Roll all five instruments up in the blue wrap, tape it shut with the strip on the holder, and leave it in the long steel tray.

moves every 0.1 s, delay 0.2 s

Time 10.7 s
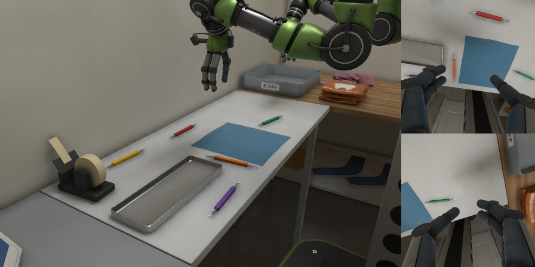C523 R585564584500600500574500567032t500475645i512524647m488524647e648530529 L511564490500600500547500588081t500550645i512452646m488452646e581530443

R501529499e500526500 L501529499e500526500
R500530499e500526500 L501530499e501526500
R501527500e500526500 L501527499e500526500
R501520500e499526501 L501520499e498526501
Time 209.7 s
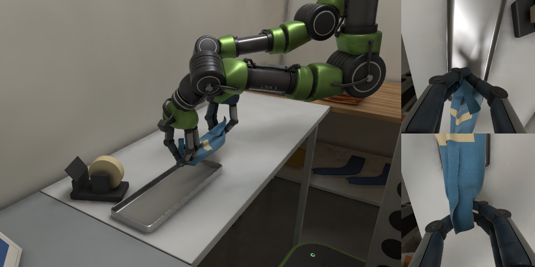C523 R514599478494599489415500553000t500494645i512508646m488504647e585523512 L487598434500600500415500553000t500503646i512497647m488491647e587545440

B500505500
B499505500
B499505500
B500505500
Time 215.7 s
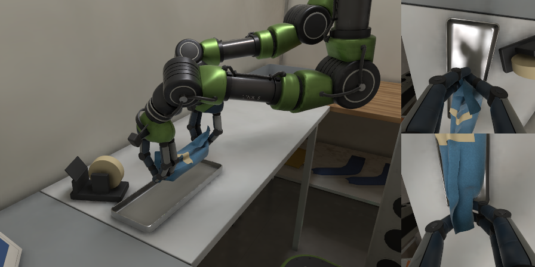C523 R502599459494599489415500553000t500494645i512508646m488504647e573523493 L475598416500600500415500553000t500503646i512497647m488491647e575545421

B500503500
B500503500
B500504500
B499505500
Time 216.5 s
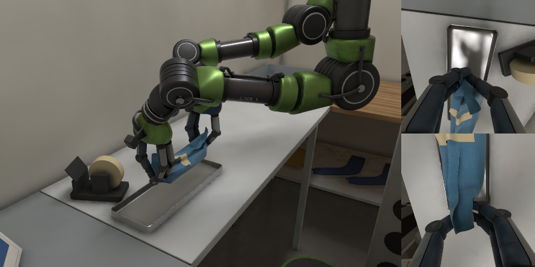C523 R500599457494599489415500553000t500494645i512508646m488504647e571523490 L473598413500600500415500553000t500503646i512497647m488491647e573545418

B500505501
B500505500
B499505499
B499506500
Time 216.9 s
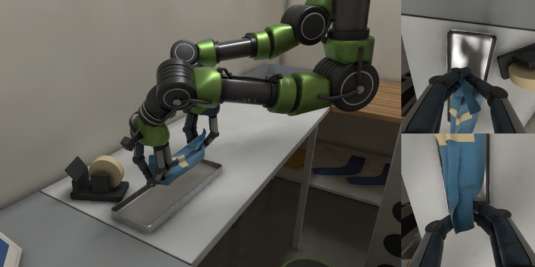C523 R499599455494599489415500553000t500494645i512508646m488504647e569523489 L472598411500600500415500553000t500503646i512497647m488491647e572545417

B499506500
B500505500
B500504500
B500505500
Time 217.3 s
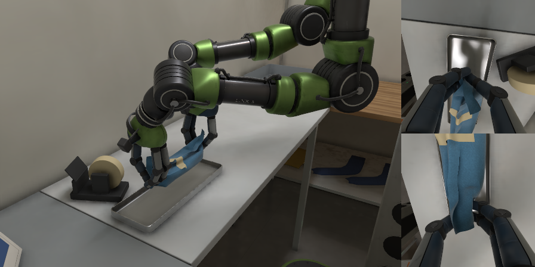C523 R498599453494599489415500553000t500494645i512508646m488504647e568523487 L470598409500600500415500553000t500503646i512497647m488491647e571545415

B500505500
B500504500
B499503500
B499503500
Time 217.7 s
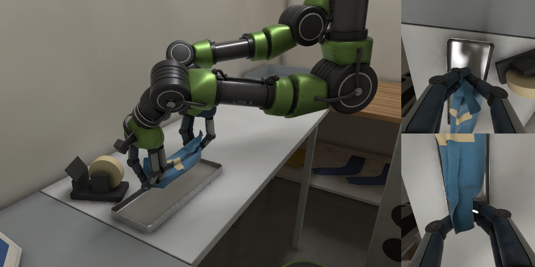C523 R496599451494599489415500553000t500494645i512508646m488504647e567523485 L469598407500600500415500553000t500503646i512497647m488491647e569545413

hold
B500502500
hold
hold
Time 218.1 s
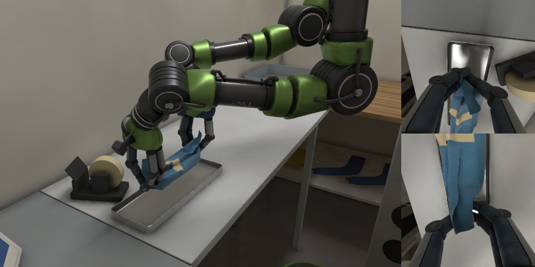C523 R496599450494599489415500553000t500494645i512508646m488504647e567523484 L469598406500600500415500553000t500503646i512497647m488491647e569545412

hold
hold
R502506500 L501505500
R502513499500501500500 L500513500500501500500
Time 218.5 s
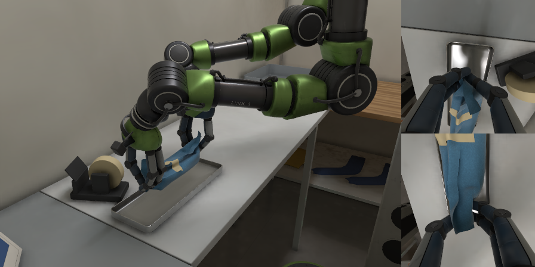C523 R496599450494599489415500553000t500494645i512508646m488504647e567523484 L469599406500600500415500553000t500503646i512497647m488491647e569545412

R502518499500502500500 L499519500500502500500
R502519499 L499520500
R502520499 L500520501
R502520499 L501519501
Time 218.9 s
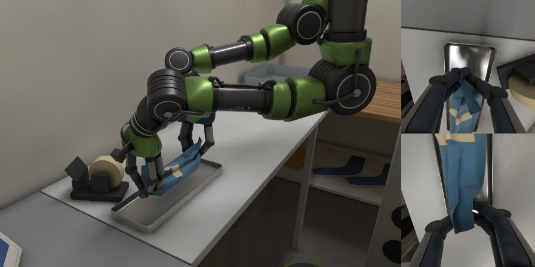C523 R496603450494599490416500554000t500494645i512508646m488504647e565522484 L468603406500600500416500554000t500503646i512497647m488491647e568545412

R502519500 L501518501
R501516500t500511495 L501516500t500489494i500508496
Rt500504497i500498498m500497498 L501511500t500496497i500502498m500505497
Rt500492500i500508500m500509500 Lt500511500i500490500m500494499
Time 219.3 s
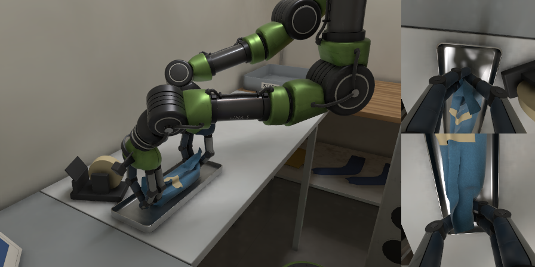C523 R496611449494599490416500554000t500494645i512508646m488504647e562519483 L468610406500600500416500554000t500503646i512497647m488491647e568545412

Rt500483500i500514500m500515499 Lt500517500i500482500m500487499
Rt500482501i500515501m500519500 Lt500520500i500482500m500486500
Rt500484500m500514500 Lt500518499m500487500
Rt500493500i500505500m500507500 Lt500509500i500494500m500494500
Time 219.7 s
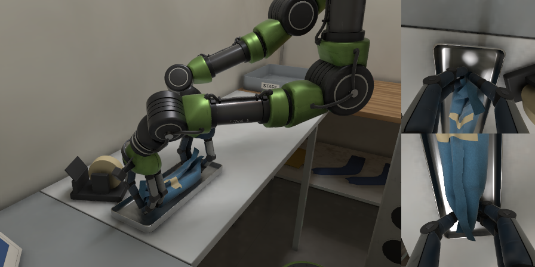C523 R496613450494599489416500554020t500481645i512519646m488516646e559516482 L468613406500600500416500554017t500517645i512483646m488482646e567545412

Rt500499500i500501500m500502500 Lt500502500m500498500
Rt500502500
Lm500501500
L501498500
Rt500501500
hold
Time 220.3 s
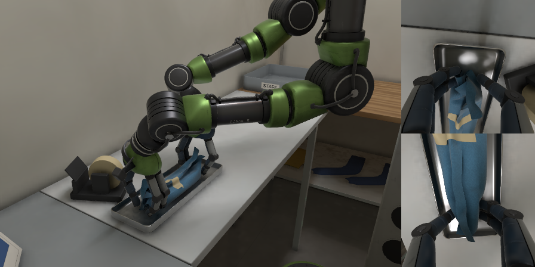C523 R496612449494599490416500554031t500475645i512523646m488523646e559516482 L468613406500600500416500554030t500524645i512478646m488476646e567545412

L502498500
R501497500 L502496500
R501488500 L502489500
R502479500501501501500 L501479500500501501500
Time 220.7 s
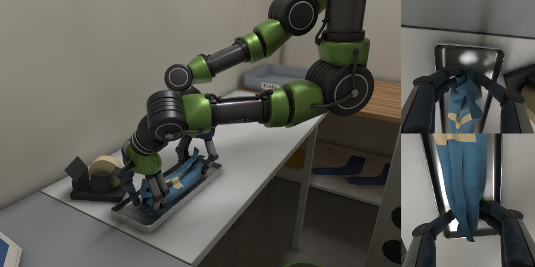C523 R496612449494599490416500554030t500476645i512523646m488523646e559516482 L468612406500600500416500554030t500524645i512478646m488477646e567545412

R503469500503501505500 L501469500503501505500
R504463500506500510500 L502462499506500510500
R506463504508500513500 L501464495508500513500
R510469509508500513500 L497469490508500513500
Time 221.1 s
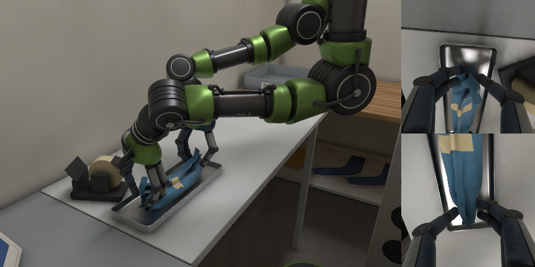C523 R496603449488599493416494555030t500476645i512523646m488523646e569525484 L468603406495600503416494555030t500524645i512478646m488477646e570544413

R510480510506500510500 L495480489506500509500
R506490507504500505500 L496489492
R502496503 L498496497501500502500
hold
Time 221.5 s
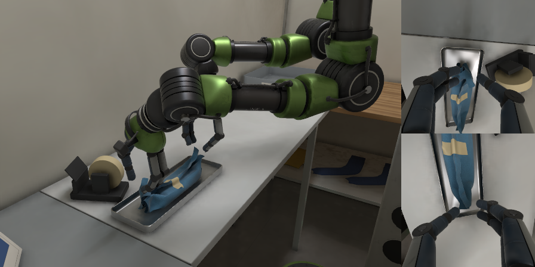C523 R498595452476597500418479553030t500476645i512523646m488523646e580533485 L466595403483598511418480554030t500524645i512478646m488477646e572544415

hold
hold
hold
hold
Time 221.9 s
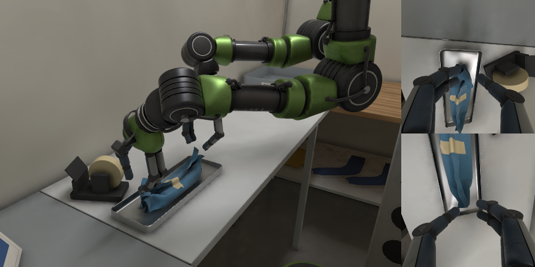C523 R498595453476597501418479553030t500476645i512523646m488523646e580533485 L466595403482598511418479554030t500524645i512478646m488477646e572544415

R502499501 L502499501
hold
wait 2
R497497501t500505500i500495500m500496500 L499497504t500496500i500504500m500504500
R491496501 L497495508
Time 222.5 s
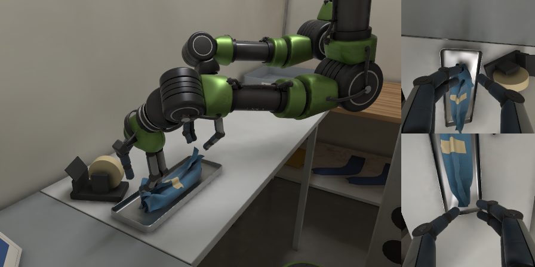C523 R498594453476597501418479553030t500476645i512523646m488523646e581533485 L466594403482598511418479554030t500524645i512478646m488477646e573544415

R487495501i500495500m500496500 L495495511i500504500
R486496501500499500500t500505500i500495500m500496500 L494496512501499500500t500496500i500504500m500504500
R487500502t500505500i500495500m500496500 L494500513t500496500i500504500m500504500
R487503502i500495500m500496500 L495504512i500504500
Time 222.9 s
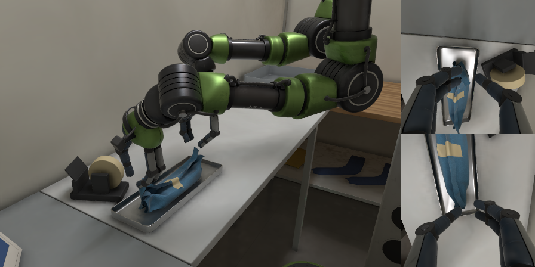C523 R495593453476597501418479553021t500481645i512518647m488519646e578531485 L465593406482598511418479554023t500521645i512481646m488480646e572544414

R488507501t500505500i500495500m500496500 L496507511t500496500i500504500m500504500
R490509500t500504500i500495500m500496500 L497509509t500496500i500504500m500504500
R496513499m500496500 L500513505500500499500i500504500m500504500
R502516498499500499500t500502500i500498500m500496500 L504516501499500498500t500496500i500504500m500504500
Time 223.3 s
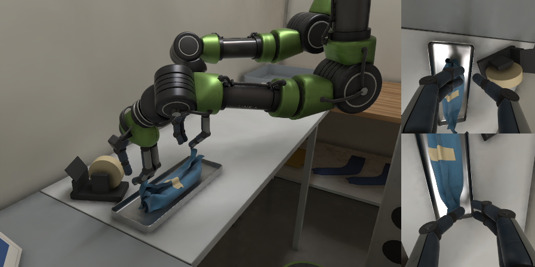C523 R490595453476597501417479553011t500486645i512513647m488515646e573528484 L462595410482598511418479553014t500516645i512486646m488485646e571544413

R507518496498500498500t500503499i500498499m500499499 L507518497498500497500t500499500i500501500m500500501
R509517495498500497500t500501500i500499500m500498500 L509517495498500497500t500496499i500503499m500502499
R511517494498500497500i500500501 L511517494498500497500t500499500i500501500m500501500
R512516494498500497500i500500501 L512516493498500497500t500496499i500504499m500504499
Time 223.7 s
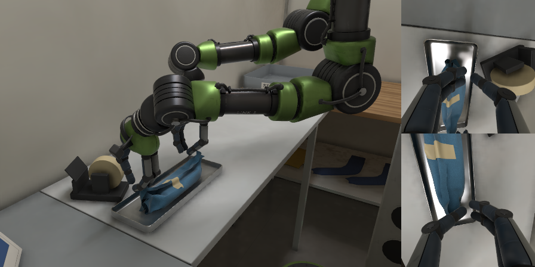C523 R491602452478598499417482553004t500490645i512510646m488511646e570526483 L464602410485598510417482553007t500512645i512489646m488488646e571544413

R512517494497500497500 L512517493497500497500t500501500i500500501m500500501
R511517494497500497500i500500499 L511518494498499497500t500496498i500503499m500503499
R509517495498500497500 L510517495498500497500t500501500i500499500m500499500
R508514496t500499501 L509514496t500497499i500502499m500502499
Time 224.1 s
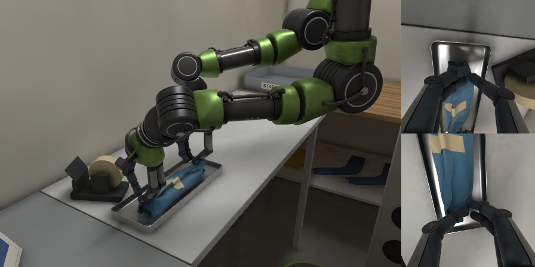C523 R494607450482598497417486553003t500490645i512510647m488510646e570526483 L467607408489599507417486553002t500510644i512492646m488491646e572544413

R506503497 L506503497t500495498i500503499m500503499
R504490498501500501500t500498501 L504490499501500501500t500493497i500505498m500504499
R502478500501500503500 L502478500502500503500
R502472501502500504500t500494500i500504500m500504500 L501472500502500504500t500497499i500502499m500501500
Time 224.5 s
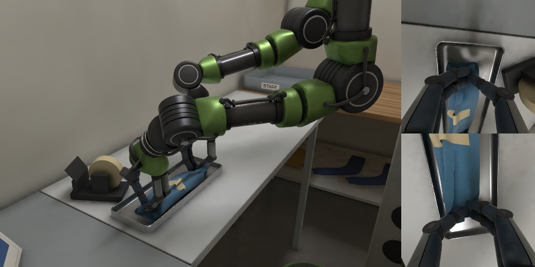C523 R496610449484599496416488553004t500490646i512510646m488510646e570525482 L469610406491599506416489554000t500506642i512495645m488494644e573544414

R503470502503500505500t500490500i500508500m500508500 L500470497502499505500t500502501i500498501m500497501
R505471504503500505500t500493499 L499470495503500505500t500509503i500491502m500492502
R506474506503500504500t500496500 L498473494503500504500t500513503i500487502m500488502
R506477507502500503500 L497478493502500503500t500512503
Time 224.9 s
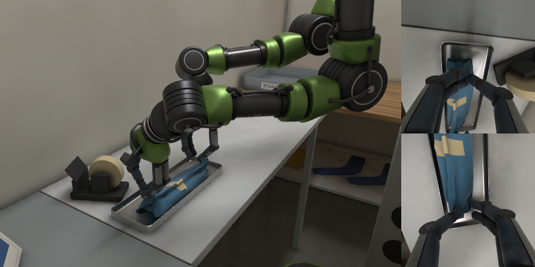C523 R496601449479598498417483553015t500483646i512514646m488515646e574529483 L469601406486599509417484553000t500506642i512495645m488494644e575544415

R505485505 L497486495t500507501m500493501
R503493503 L499493497
hold
hold
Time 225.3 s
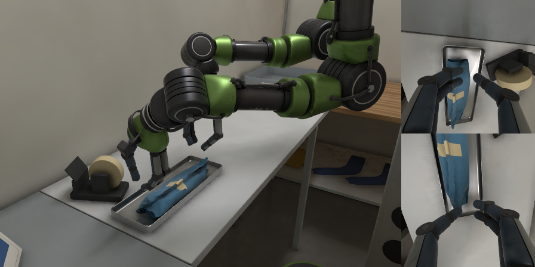C523 R498594451476597500417479553020t500481646i512518646m488518646e580532484 L468594404483598511417479552019t500519645i512483646m488483646e574544415

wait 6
R500498500 L501497500
R501492500e499492499 L501491500e500493500
R501483500e499483500 L501483500e500484500
R501474500e500476500 L502474500e500476500
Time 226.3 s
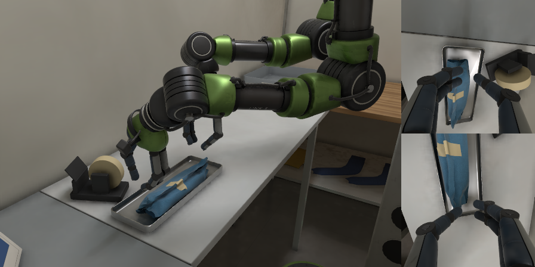C523 R498594451476597501417479553020t500481646i512518646m488518646e580532484 L468594404483598511417480552019t500519645i512482646m488482647e574544415

R502469500e500474500 L502468500e500474500
R502468500e500474500 L502468500e500474500
R502472500e499474500 L501471501e499474500
R501474500e499474500 L501474501e499474500
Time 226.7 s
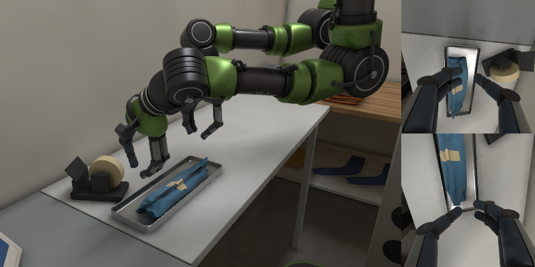C523 R498585451476597501417479553020t500481646i512518646m488518646e580526484 L468585404483598511417479552019t500519645i512482646m488482647e574537415

R500475500e499474500 L501475501e499475500
R501475500e499475500 L501475500e500475500
R501475500e499475500 L501475500e500475500
R502479500e500475500 L502479500e500475500
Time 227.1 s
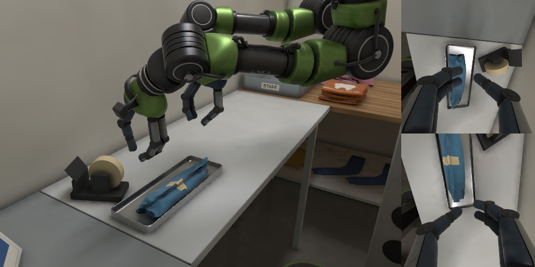C523 R498575451476597501417479553020t500481646i512518646m488518646e580514484 L468575404483598511417480552019t500519645i512482646m488482647e574526415

R502486500e499480500 L502486500e500481500
hold
hold
R501499501
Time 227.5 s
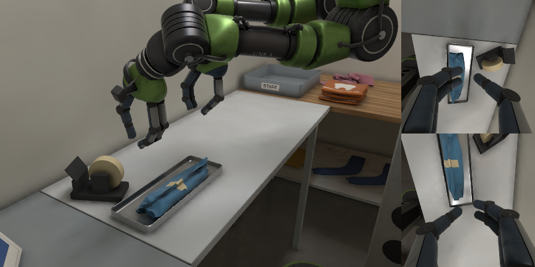C523 R498569451476597501417479553020t500481646i512518646m488518646e580508484 L468569404483598511417480553019t500519645i512482646m488482647e574519415

hold
hold
hold
hold
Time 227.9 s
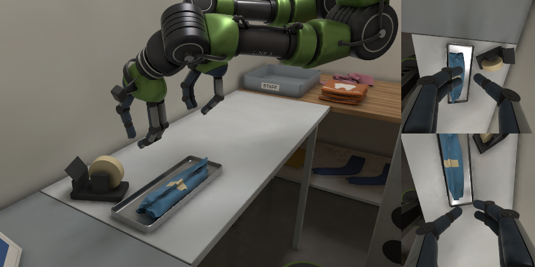C523 R498569451476597501417479553020t500481646i512518646m488518646e580507484 L468569404483598511417480552019t500519645i512482646m488482647e574519415

hold
hold
hold
R501499500
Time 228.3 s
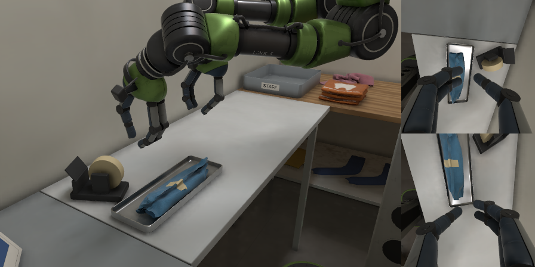C523 R498569451476597501417479553020t500481646i512518646m488518646e580507484 L468569404483598511417480552019t500519645i512482646m488482647e574519415

hold
L501499500
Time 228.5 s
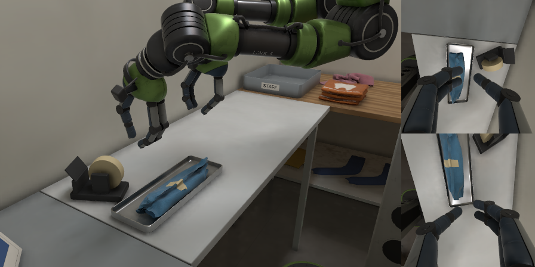C523 R498569451476597501417479553020t500481646i512518646m488518646e580507484 L468569404483598511417480552019t500519645i512482646m488482647e574519415

done
